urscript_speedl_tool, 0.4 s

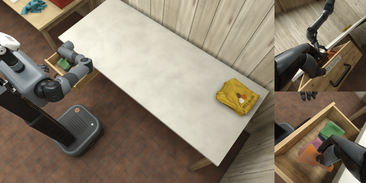R -597 1442 961, 39 85 -36, -74 52 43, 6, tips 17 36 123, 25 60 124, 6 59 124, -13 54 121. L -824 1419 888, 62 75 24, -70 67 -26, 32, tips 17 -22 123, 26 -70 125, 6 -71 125, -15 -71 121. Base. Camera 2230, -4 90 44, 100 4 0

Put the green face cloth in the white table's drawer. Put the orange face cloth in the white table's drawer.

speedl(in_tool([-0.009, 0.072, 0.016, -0.18, -0.03, -0.01]), a=5) # right
rq_move(255) # right
set_thumb([0.000, 0.000, 0.000]) # right
set_index([0.000, 0.000, 0.000]) # right
set_middle([0.000, 0.000, 0.000]) # right
set_ring([0.000, 0.000, 0.000]) # right
speedl(in_tool([0.000, 0.000, 0.000, 0.00, 0.00, 0.00]), a=5) # left
rq_move(170) # left
set_thumb([0.000, 0.000, 0.000]) # left
set_index([0.000, 0.000, 0.000]) # left
set_middle([0.000, 0.000, 0.000]) # left
set_ring([0.000, 0.000, 0.000]) # left
set_base([0.000, 0.000, 0.000])
